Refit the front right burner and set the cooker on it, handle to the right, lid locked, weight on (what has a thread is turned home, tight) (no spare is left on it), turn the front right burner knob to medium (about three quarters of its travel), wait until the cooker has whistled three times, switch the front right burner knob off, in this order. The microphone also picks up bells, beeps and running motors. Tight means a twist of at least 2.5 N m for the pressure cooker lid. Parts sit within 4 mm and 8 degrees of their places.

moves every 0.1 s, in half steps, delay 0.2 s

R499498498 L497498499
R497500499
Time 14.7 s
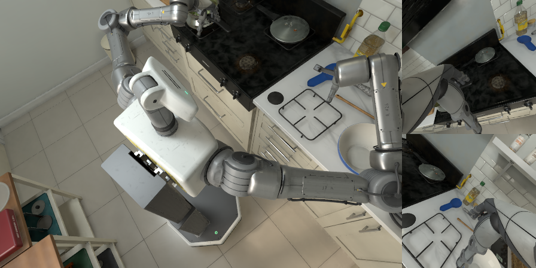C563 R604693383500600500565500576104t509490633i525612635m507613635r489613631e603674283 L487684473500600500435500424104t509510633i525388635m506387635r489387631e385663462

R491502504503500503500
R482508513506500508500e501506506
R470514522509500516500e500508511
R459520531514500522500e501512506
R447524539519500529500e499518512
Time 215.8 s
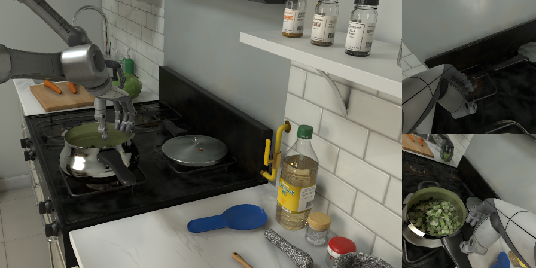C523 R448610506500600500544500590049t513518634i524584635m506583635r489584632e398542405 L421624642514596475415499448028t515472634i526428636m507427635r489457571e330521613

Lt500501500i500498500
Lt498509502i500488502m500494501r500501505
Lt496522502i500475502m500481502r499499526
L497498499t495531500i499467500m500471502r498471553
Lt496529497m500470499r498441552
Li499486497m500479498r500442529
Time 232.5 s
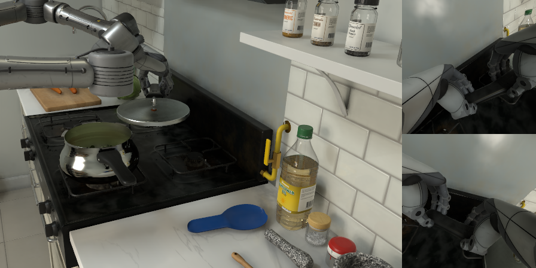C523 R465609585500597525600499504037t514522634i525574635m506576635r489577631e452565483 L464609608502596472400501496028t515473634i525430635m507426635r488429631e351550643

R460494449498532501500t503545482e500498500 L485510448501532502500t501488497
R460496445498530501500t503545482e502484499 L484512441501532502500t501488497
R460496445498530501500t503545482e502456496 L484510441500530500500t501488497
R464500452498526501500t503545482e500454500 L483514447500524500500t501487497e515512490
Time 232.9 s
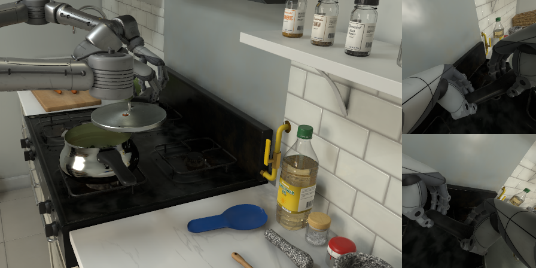C523 R458610576504597525599500483037t514522634i525574635m506576635r489577631e452565481 L462610599496596473401501517029t515473634i525430635m507426635r488429631e354552641

R468502461498518501500t503545482e498462501 L482518457501518502500t501487497e515516490
R473504470498512501500t503545482e499466498 L482520469501514502500t501488497
R479504475498510501500t503545482e498478501 L484520475501510502500t501488497
R485498484t503545482e500494500 L489514483500506500500t501488497
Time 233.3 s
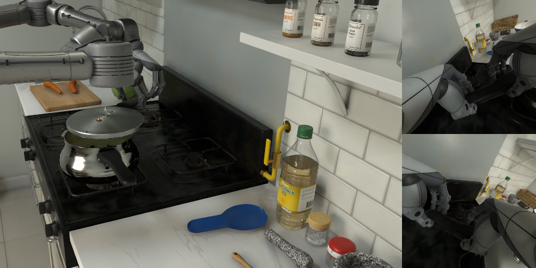C523 R451612567508597524594500467037t514522634i525574635m506576635r489577631e452557481 L459612589492596474406501533028t515473634i525430635m507426635r488429631e356554640

R492494491t503545482e500498500 Lt501488498
Rt503545482e500498500 Lt501488498
Rt503545482 Lt501488498
Rt503545482 Lt501488497
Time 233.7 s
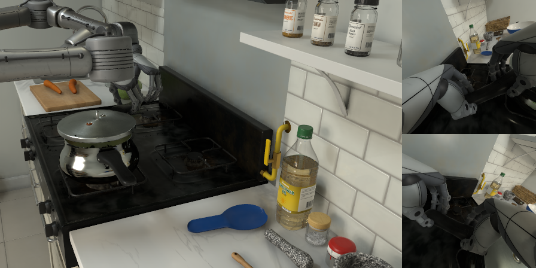C523 R449614565509597523593500464037t514522634i525574635m506576635r489577631e452556481 L457613586491596474407501536029t515473634i525430635m507426635r488429631e356554640

Rt503545482 Lt501488497
Rt503545482 Lt501488497
Rt503545482 Lt501488497
Rt503545482 Lt501488497
Rt503545482 Lt501488497r501503499
Rt503545482 Lt501488498
R498496497t503545482 L496510498t501488498
R498504497t503545482 L497516499t501488498r500502499
R500508496t503545482 L499520498t501488497
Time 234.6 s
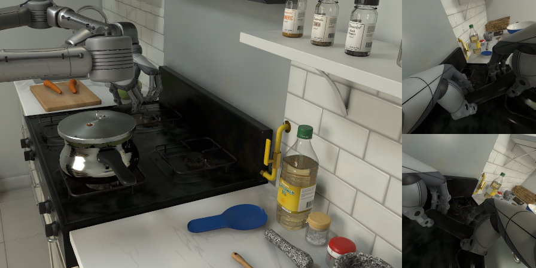C523 R449614565509597523593500464037t514522634i525574635m506576635r489577631e452556481 L457614586491596474407501536029t515473634i525430635m507426635r489429631e356554640

R501508497t503545482 L499520498t501488497
R498506497t503545482 L497518499t501488497r500502500
R498504497t502545482 L496514498t501488498i499507498
R498502497t502545482e500498500 L496510498t501488498
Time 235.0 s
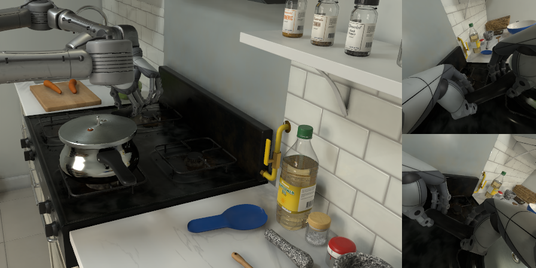C523 R449618565509597523593500464037t514522634i525574635m506576635r489577631e452559481 L458617586491596474407501536028t515473634i525430635m507426635r489428631e357556640

R498500497t502545482 L496508498t501488498r500503499
R498500497t502545482 L497506499t501488497
R498498497t502545482 L497504499t501488497
Rt502545482 Lt501488497
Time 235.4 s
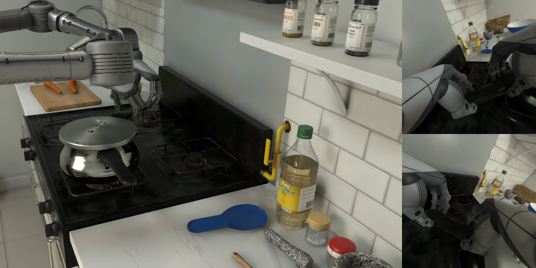C523 R449619565509597523593500464037t514522634i525574635m506576635r489577631e452559481 L458619586491596474407501536028t515473634i525430635m507426635r489429631e357558640

Rt502545482 Lt500492499i499505499m500502500r500502500
Rt502545482
Rt502545482 Lt500493499i499504499m500501500
Rt502545482
Rt502545482
Rt502545482
Rt502545482
Rt502545482m500485494
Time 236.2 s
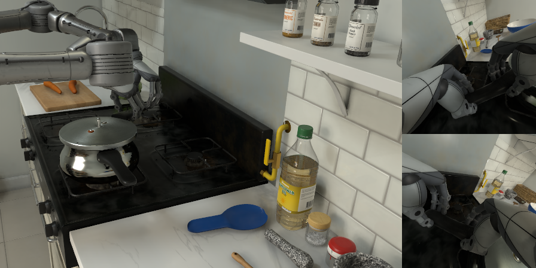C523 R449619565508597523593500464037t514522634i525574635m506576635r489577631e452559481 L458619586491596474407501536029t515473634i525430636m507426635r489429632e357558640

R496496498t502545482
R498490497t502545482
Rt502545482
Rt502545482
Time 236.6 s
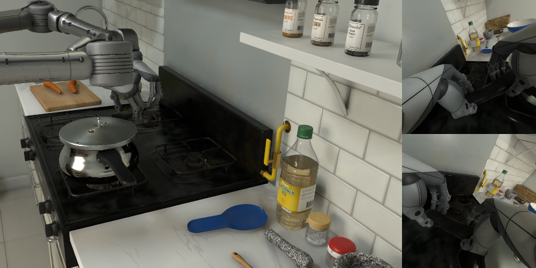C523 R449619565508597522593500464037t514522634i525574635m507576635r489577631e452559481 L458619586491596474407501536029t515473634i525430635m507426635r489429632e357558640

Rt502545482
R498490497t502545482
Rt502545482
Rt502545482
Rt502545482
Rt502544484i497476492m499486495r500493499 Li500504499
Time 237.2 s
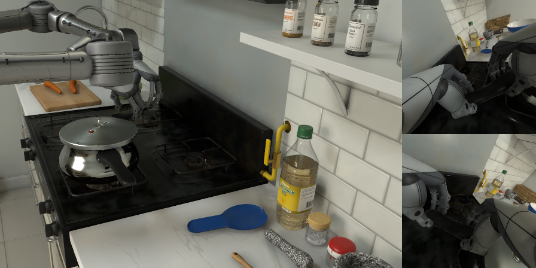C523 R449619565508597523593500464037t514522634i525574635m507576635r489578631e452559481 L458619586491596474407501536029t515473634i525430636m507426635r489429631e357558640

R496498498t500522495i498488497m500493498r500497499 Lt500497500i500502500r500501500
Rt500500499i501500500m501500500r500500499 Lt500501500i499500500m500499500r500499500
Rt500499500i501500500m500501500r500501500 Li500499500
Ri500501500 Lm500499500r500499500
R499498498t500501500m500501500r500501500 Lt500501500i500499500m500499500r500499500
Rt500500499i500501500m500501500r500501500 Li500498500m500498500r500498500
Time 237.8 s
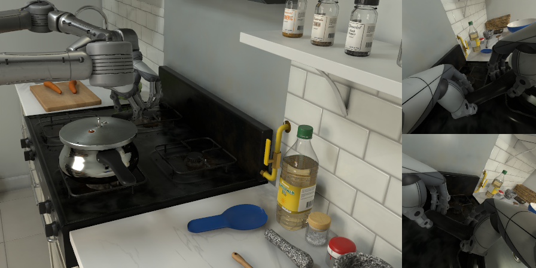C523 R449619565509597523593500464041t513519634i525576635m507578636r489579631e452559481 L458619586491596474407501536032t514475635i525429636m507425635r489428632e357558640

Rt499496500i500505500m500505500r500505500 Lt499505500i500493500m500495500r500494500
Rt499494500i500508500m500508500r500508500 Lt499507499i500487499m500491500r500490500
Rt499496500i500508500r500508500 L498498497t499509499i500487499m500489500r500488500
Rt500499500m499503500r500504500 Lt499509500i500489500m500489500r500488500
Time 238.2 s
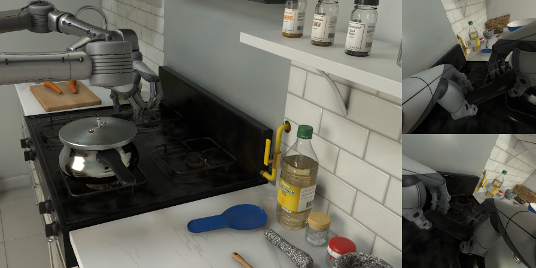C523 R449619565509597523593500464050t513516634i525581636m507583636r489584631e452559481 L458619586490596474407501536043t514479634i525421635m507419635r489421632e357558640

Rt500501500r500500501
Rt500502500r500498500 Lm500498500
hold
hold
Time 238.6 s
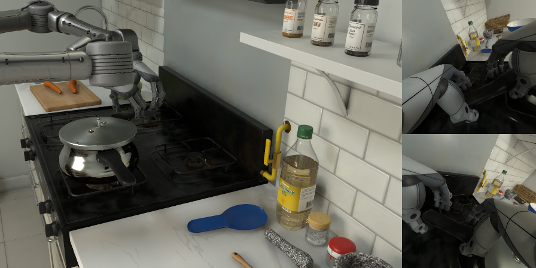C523 R449619565509597523593500464054t513515634i525585635m506586636r489587631e452559481 L458619586491596474407501536062t512488634i525410635m507409635r489410632e357558640

R498480497
R498450497r500501500
R504444495499488498500t499497500i500504500m500504499r500504500
R513458491496474498500t499495500i500506500m500505499r500506500
R521478489493466497500
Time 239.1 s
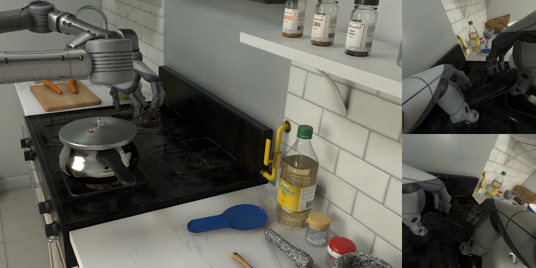C523 R449613565508597523594500465054t513516634i525586636m506586636r489587631e452555479 L458619586491596474407501536062t512488634i525410635m507410635r489410632e357558640

R525486487493462497500m500502500r500502500e504480455
R525492487493462497500
R523492488496462498500
R520494487496462498500
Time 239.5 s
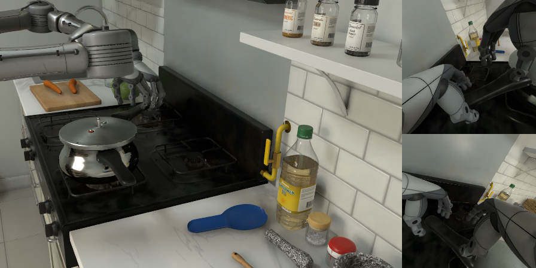C523 R455608562505598519600497494064t512511634i525591635m506591635r489592631e454550469 L458619586491596474407501536062t512488634i525410635m507410635r489410632e357558640

R520492487495462496500
R521492489493462497500
R521492489494462499500
R521492489496462498500e498494456 L494498490504500500500t500501500i500499500m500499500r500499500
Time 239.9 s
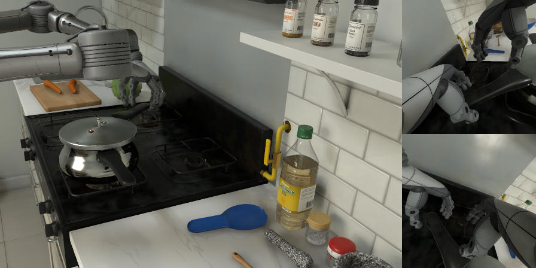C523 R459607560502599516598495520064t512511634i525591635m506591635r489592631e454549459 L458619586491596474407501536062t512488634i525410635m507410635r489410632e357558640

R523494488496464498500e497494462 L489498476508500497500
R522492486496464498500e495490463 L485496465510500496500
R520492487494462499500e496494467 L482498464511500495500
R520492490493462497500e497496476 L482498464513500494500
